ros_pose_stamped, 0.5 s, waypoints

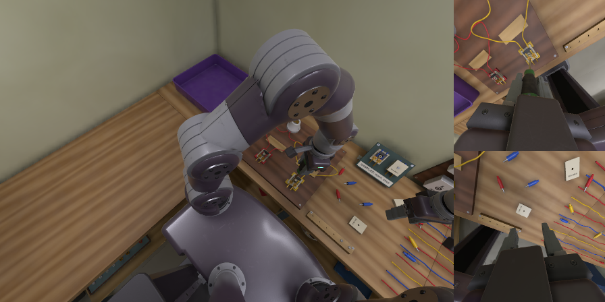R 422 -250 172, 1 0 -100, 59 -81 1, 52. L 356 45 164, 0 0 -100, -73 -69 0, 30. Base. Camera -12 46 749, 34 34 -88, 71 -70 0
right_pose: {position: {x: 0.4223, y: -0.2499, z: 0.1722}, orientation: {x: 0.951, y: 0.308, z: 0.003, w: 0.004}}
right_gripper: {position: 0.0515}
left_pose: {position: {x: 0.3561, y: 0.0449, z: 0.1640}, orientation: {x: 0.919, y: -0.395, z: 0.002, w: 0.000}}
left_gripper: {position: 0.0299}
base: {forward: 0.0000, left: 0.0000, turn_left: 0.000}

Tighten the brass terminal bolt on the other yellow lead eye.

right_pose: {position: {x: 0.4223, y: -0.2501, z: 0.1721}, orientation: {x: 0.951, y: 0.308, z: 0.003, w: 0.003}}
left_pose: {position: {x: 0.3544, y: 0.0431, z: 0.1603}, orientation: {x: 1.000, y: 0.029, z: 0.002, w: 0.004}}
left_gripper: {position: 0.0206}
base: {forward: 0.0000, left: 0.0001, turn_left: 0.000}
